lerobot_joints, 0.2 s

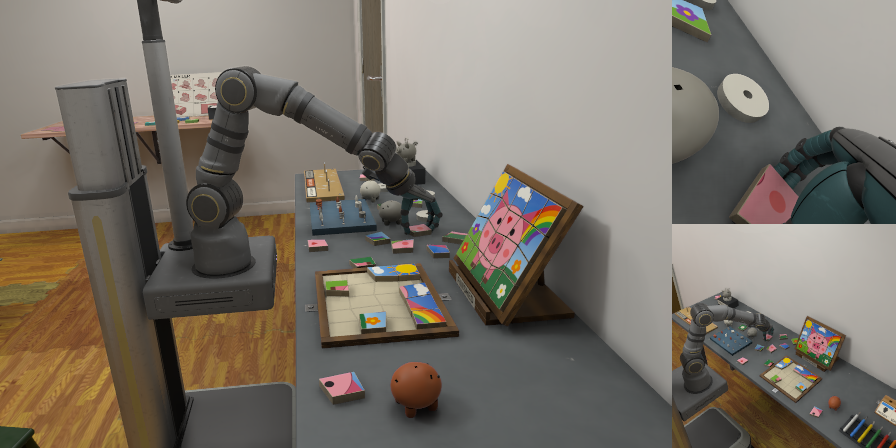R joints 17 13 1 109 37 31 -59, 517 -65 14, -1 1 -100, 97 26 -1, 42, tips 13 10 104, 20 65 105, 6 65 105. Torso joints 349. Base. Camera 259 -1147 420, 6 94 -33, 100 -8 -5
{"j1.pos": 17.1, "j2.pos": 13.2, "j3.pos": 0.6, "j4.pos": 108.5, "j5.pos": 37.2, "j6.pos": 31.4, "j7.pos": -58.8, "grip.pos": 53, "thumb_x.pos": 12.7, "thumb_y.pos": 10.2, "thumb_z.pos": 104.3, "index_x.pos": 20.2, "index_y.pos": 65.4, "index_z.pos": 105.0, "middle_x.pos": 5.6, "middle_y.pos": 64.9, "middle_z.pos": 105.0, "t1.pos": 348.9, "forward.pos": 0.0, "left.pos": 0.0, "turn_left.pos": 0.0}

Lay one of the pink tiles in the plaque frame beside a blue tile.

{"j1.pos": 16.7, "j2.pos": 12.2, "j3.pos": 0.0, "j4.pos": 107.6, "j5.pos": 35.6, "j6.pos": 33.2, "j7.pos": -57.0, "grip.pos": 34, "thumb_x.pos": 13.7, "thumb_y.pos": 22.0, "thumb_z.pos": 103.3, "index_x.pos": 19.8, "index_y.pos": 58.5, "index_z.pos": 105.0, "middle_x.pos": 5.4, "middle_y.pos": 58.9, "middle_z.pos": 104.0, "t1.pos": 348.9, "forward.pos": -0.1, "left.pos": 0.1, "turn_left.pos": 0.0}
